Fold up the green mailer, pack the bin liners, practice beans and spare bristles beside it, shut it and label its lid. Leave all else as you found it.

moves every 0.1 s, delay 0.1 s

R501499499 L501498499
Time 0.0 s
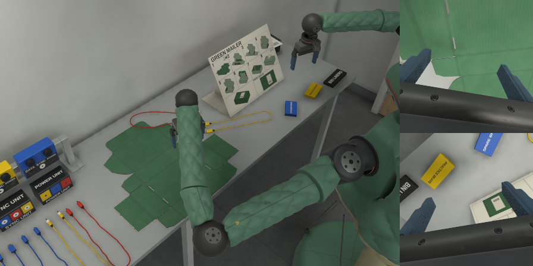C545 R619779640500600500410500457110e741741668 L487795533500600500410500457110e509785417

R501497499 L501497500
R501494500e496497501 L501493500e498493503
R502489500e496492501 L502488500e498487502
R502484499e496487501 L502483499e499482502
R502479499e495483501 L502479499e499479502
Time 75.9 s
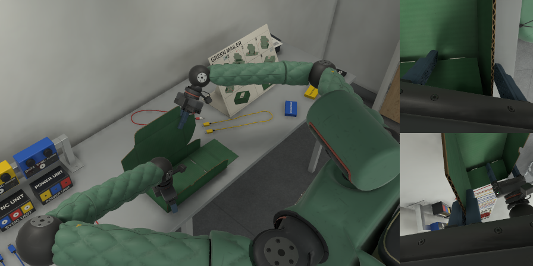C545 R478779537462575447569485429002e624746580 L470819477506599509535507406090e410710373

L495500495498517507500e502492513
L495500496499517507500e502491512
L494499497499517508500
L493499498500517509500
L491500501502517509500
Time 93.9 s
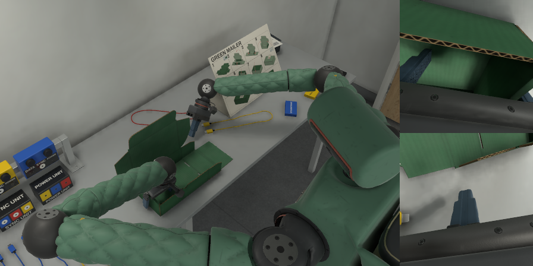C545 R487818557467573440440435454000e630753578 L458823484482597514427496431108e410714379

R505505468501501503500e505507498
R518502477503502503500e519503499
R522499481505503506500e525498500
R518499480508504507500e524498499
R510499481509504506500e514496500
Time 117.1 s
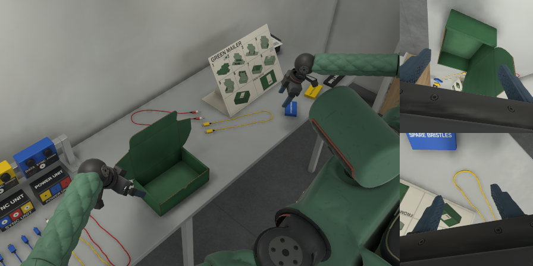C545 R596795603473596510508512401077e723717545 L440774461538583541425502566110e418707313

R540497536500489495500 L495494493503510500500
R540497537501489496500
R541497537501490496500
R541497536501490495500
R540496535501490495500
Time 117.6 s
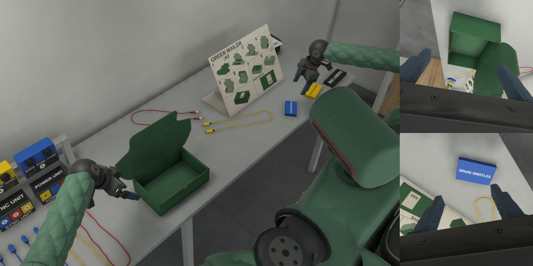C545 R618794623479598505529511405077e727718542 L439772459541582540431500572110e418707312

R540496536501490495500
R539496535500490496500 L500499498
R540496536500490496500
R541497536501489495500
R540497535501490495500
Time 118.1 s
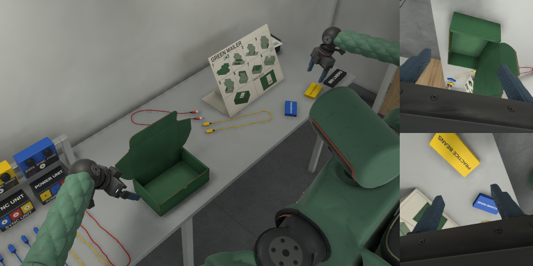C545 R640793643486599501548508413077e725718544 L439773459541582540431500572110e418707312

R539496536501490495500
R540496537501490496500
R540496536501490496500
R540496536501490495500
R540496536501489495500
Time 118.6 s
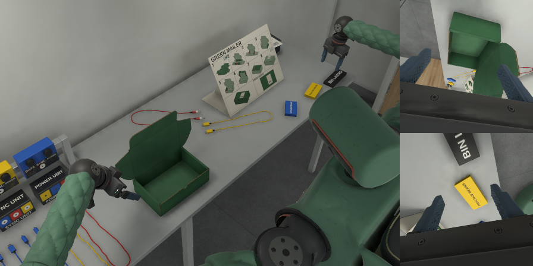C545 R662792663494600500564504423077e718717550 L439773459541582540431500572110e418707312

R538499535501490495500
R535510531501491496500e472499522 Le499500506
R528523525501492496500
R515536513501495497500
R502545499
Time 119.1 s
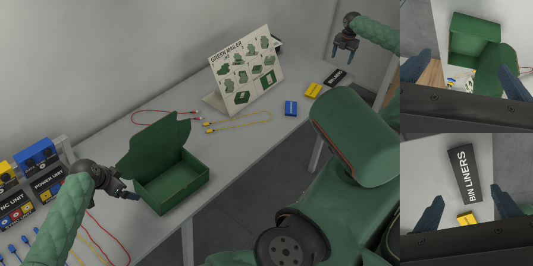C545 R678802678500600499575500434077e708718558 L439773459541582540431500572110e419707312

R497529495
hold
R500498498501500500500
R500497498
hold
